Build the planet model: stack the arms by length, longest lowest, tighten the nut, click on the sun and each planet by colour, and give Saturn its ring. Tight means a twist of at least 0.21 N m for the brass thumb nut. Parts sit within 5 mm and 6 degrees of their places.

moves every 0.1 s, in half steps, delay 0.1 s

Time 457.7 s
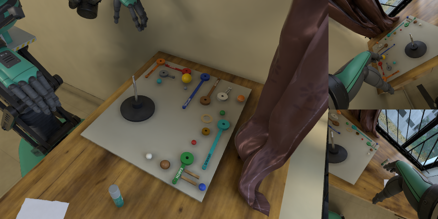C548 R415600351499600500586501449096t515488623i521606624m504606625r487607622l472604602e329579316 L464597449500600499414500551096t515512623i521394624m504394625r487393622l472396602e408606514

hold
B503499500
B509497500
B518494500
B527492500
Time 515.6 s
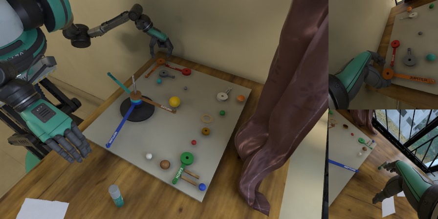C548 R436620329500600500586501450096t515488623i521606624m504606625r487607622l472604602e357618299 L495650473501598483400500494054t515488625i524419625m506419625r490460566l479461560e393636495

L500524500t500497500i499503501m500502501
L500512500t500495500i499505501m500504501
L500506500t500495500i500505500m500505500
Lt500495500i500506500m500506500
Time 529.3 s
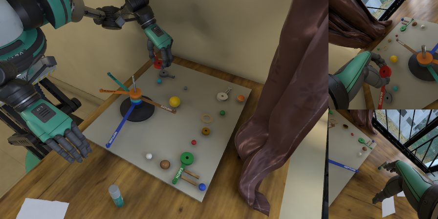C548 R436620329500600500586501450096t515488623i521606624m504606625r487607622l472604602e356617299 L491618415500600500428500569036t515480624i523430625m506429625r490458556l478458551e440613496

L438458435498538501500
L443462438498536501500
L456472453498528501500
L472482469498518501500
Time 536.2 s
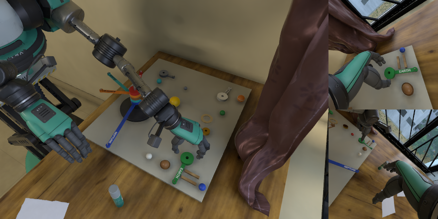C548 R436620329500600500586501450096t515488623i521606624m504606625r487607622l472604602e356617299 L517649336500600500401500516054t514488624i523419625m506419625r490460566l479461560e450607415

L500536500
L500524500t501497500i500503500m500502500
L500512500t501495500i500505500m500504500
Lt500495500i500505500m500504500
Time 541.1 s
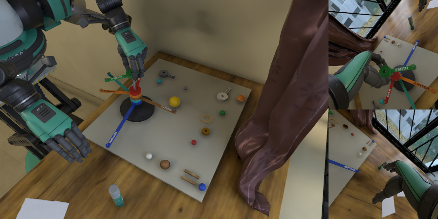C548 R436620329500600500586501450096t515488623i521606624m504606625r487607622l472604602e356617299 L472613394500600500436500577036t515480624i524430625m506429625r490458556l478458551e449614482

L500510500
hold
L500502500
hold
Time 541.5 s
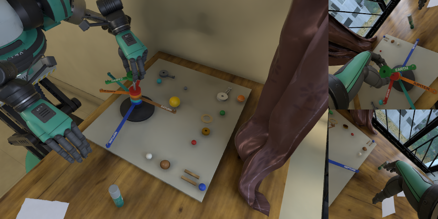C548 R436620329500600500586501450096t515488623i521606624m504606625r487607622l472604602e356617299 L472615394501600500436500577036t515480624i524430625m506429625r490458556l478458551e449615483

hold
L498518501
L498538501
L500556500
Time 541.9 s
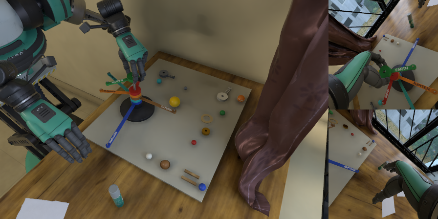C548 R436620329500600500586501450096t515488623i521606624m504606625r487607622l472604602e356617299 L472619394500600501436500577036t515480624i524430625m506429625r490458556l478458551e447616485

L500562500
L498550501498500501500
L498530501
hold
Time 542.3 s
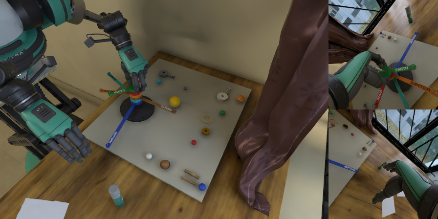C548 R436620329500600500586501450096t515488623i521606624m504606625r487607622l472604602e356617299 L472629394500600500436500577036t515480624i524430625m506429625r490458556l478458551e442618489

L500502500
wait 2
Lt501484497i498508498m500507498
L500500500t500494499i499503499m500502499
Lt500501500i500499500m500499500
L500498500t500501500m500499500
L500488500t500502500i500498500m500498500
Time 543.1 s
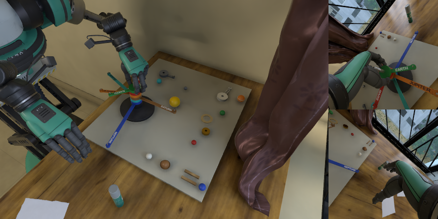C548 R436620329500600500586501450096t515488623i521606624m504606625r487607622l472604602e356617299 L472629394500600500436500577040t515482624i524428625m506427625r490458556l478458551e442618489

L500470500t501500500i500499500m500499500
L500438500t500503500i500497500m500497500
L508416500500498500500t500506500i500492500m500493500r500502503l500501501
L542430506500490500500t500505500i500492500r500502506l501502505
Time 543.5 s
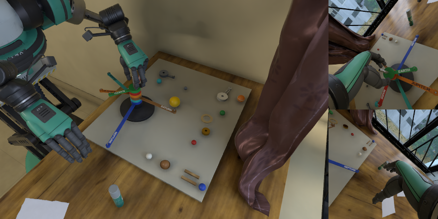C548 R436620329500600500586500450096t515488623i521606624m504606625r487607622l472604602e356617299 L472618394500600500436501577047t515486624i524424625m506423625r490458557l478459551e447616484

L579464513500480500500t500502500m500495501r500500505l500501504
L602496519500474500500r500500503l500501503
L606516519500472500500r500500502l500500502
L606526519502474499500r500500502
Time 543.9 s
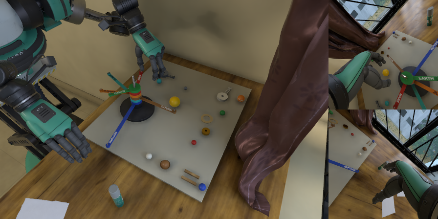C548 R436620329500600500586500450096t515488623i521606624m504606625r487607622l472604602e356617299 L491615397499600499424500565054t515488624i524419625m506418626r490459562l478460556e451613481

L606530519501474497500r500500502l501500502
L606532519501474497500r500500502
L606536519499472498500r500500502l500500502
L606538519499472498500l500500502
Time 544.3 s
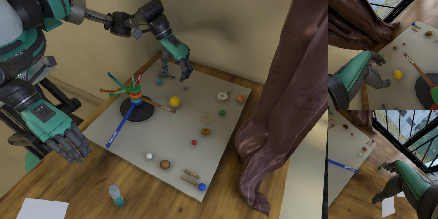C548 R436620329500600500586500450096t515488623i521606624m504606625r487607622l472604602e356617299 L514621401499600500413499549054t515488624i524419625m506418626r490459565l479461558e453613477

L605540520501474497500r500500501
L604540518501474497500
L602542519501474496500
L602544519501472496500
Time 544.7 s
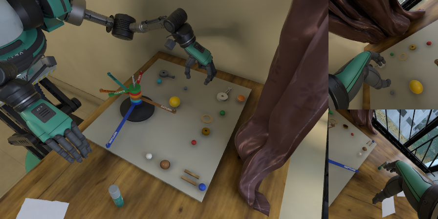C548 R436620329500600500586500450096t515488623i521606624m504606625r487607622l472604602e356617299 L536629405499600500405499532054t515488624i524419625m506418626r490459566l479461559e456612469

L600546519501472497500
L595550517499474498500
L586552515501476496500
L562544510501482496500
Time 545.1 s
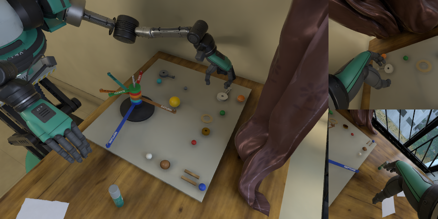C548 R436620329500600500586500450096t515488623i521606624m504606625r487607622l472604602e356617299 L556639408499600499401499513054t515488624i524419625m506418626r490459566l479461559e461607456

L533534506501488497500
L514520504
hold
hold
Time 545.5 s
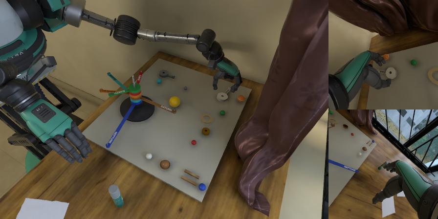C548 R436620329500600500586500450096t515488623i521606624m504606625r487607622l472604602e356617299 L560644409499600500400499508054t515488624i524419625m506418626r490459566l479461559e461605452

hold
hold
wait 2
L501512497
L503528497
